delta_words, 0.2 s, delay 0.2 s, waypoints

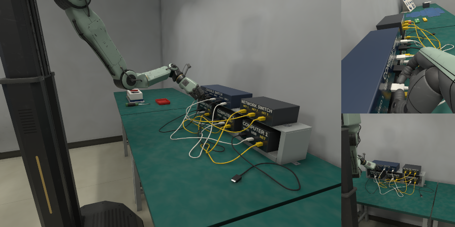R 197 261 1157, 69 71 15, 17 4 -98, 1, tips 19 42 127, 24 71 132, 8 54 76, -13 52 68. Base. Camera 1211, -1 30 95, 100 2 0

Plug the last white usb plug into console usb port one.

R right 5 down 2 away 3 tipaway 2 tipleft 2 close 1t507525486i506474482m500499501r500499500 B500500501
